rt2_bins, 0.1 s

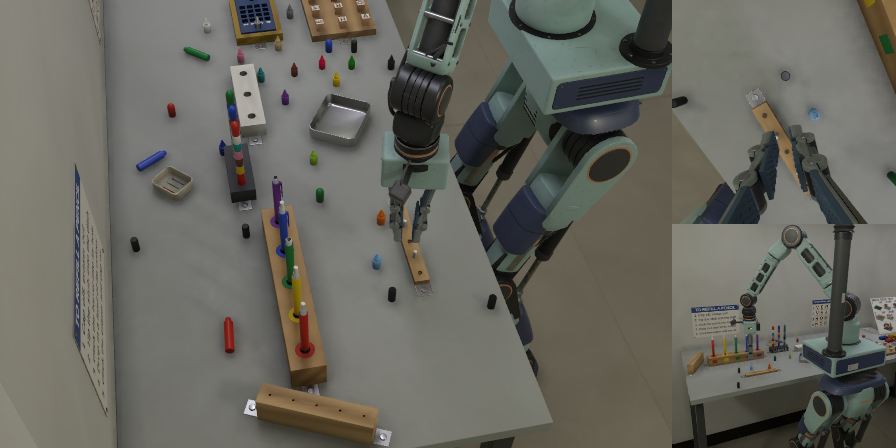R 374 298 888, 0 0 -100, 95 -30 0, 16. Base. Camera 696 1126 1921, -16 -63 -76, -97 24 0

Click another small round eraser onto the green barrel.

0 123 126 119 128 128 128 225 128 128 128
